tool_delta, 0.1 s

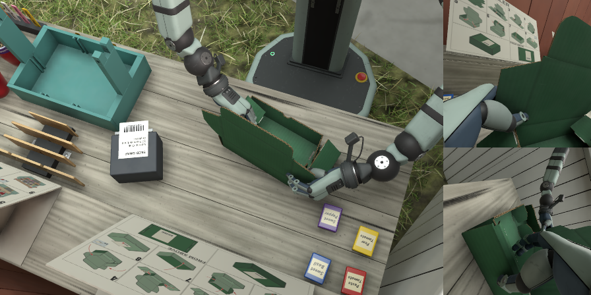R -63 1057 478, -3 94 -35, 86 -15 -49, 47, tips 13 10 104, 20 69 105, 5 69 105, -8 34 56. L 62 1018 322, -79 42 46, 53 8 84, 0, tips 13 -35 104, 19 -44 105, 5 -44 105, -8 -37 47. Base. Camera 1111, -10 93 36, 99 10 0

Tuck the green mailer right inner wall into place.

R502501499500516503497t500502501i500500500m500501500r500500500 L495503503499500499500t501471484i496517491m499514491r500500500 B500500500
